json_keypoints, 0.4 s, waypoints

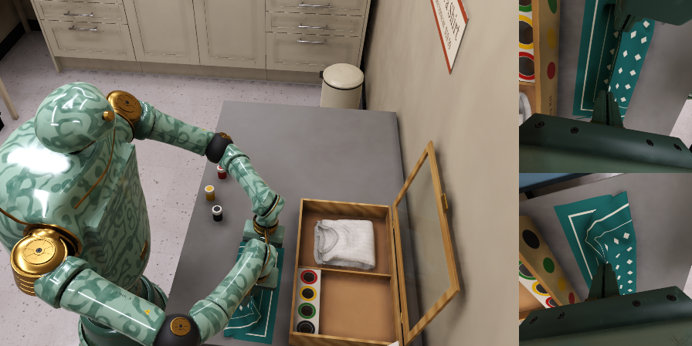R 464 -47 77, -9 13 -99, -100 -1 9, 2. L 468 68 78, -9 -12 -99, -100 4 8, 2. Base. Camera 579 -725 1261, -10 69 -72, 99 13 -1
{"right": {"points": [473.9, -62.3, 196.1, 474.5, -47.2, 76.6, 452.8, -47.3, 78.4]}, "left": {"points": [478.4, 82.0, 196.7, 456.9, 68.0, 79.0, 478.5, 67.1, 77.1]}, "base": [0.0, 0.0, 0.000]}

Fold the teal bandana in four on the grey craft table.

{"right": {"points": [488.6, -62.3, 168.9, 488.1, -47.2, 49.4, 468.1, -47.4, 51.1]}, "left": {"points": [497.6, 82.0, 168.7, 470.7, 67.6, 52.2, 490.5, 66.9, 49.5]}, "base": [-0.2, -0.4, 0.000]}
